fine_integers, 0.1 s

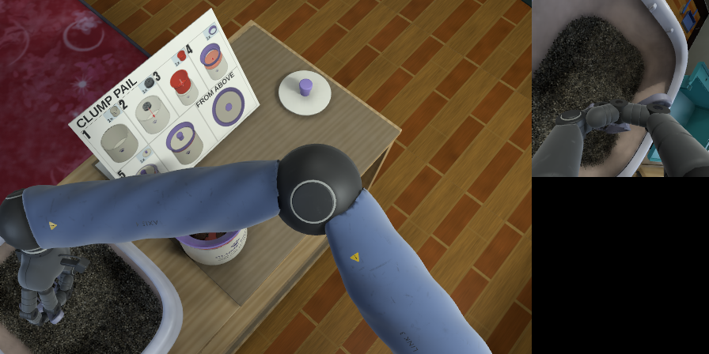R 838 178 162, -27 32 -91, -53 74 42, 0, tips 0 -3 165, 15 -24 120, -15 32 178. Base. Camera 444 -28 1173, 30 -26 -92, -65 -76 0
83805,17800,16215,9018,-27821,-5943,0,0,-290,16486,1517,-2411,12026,-1517,3190,17792,0,0,0

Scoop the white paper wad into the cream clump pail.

83716,17847,13692,9620,-28723,-5860,0,0,278,16197,1517,-2407,12047,-1517,1549,17310,-7,-5,-2
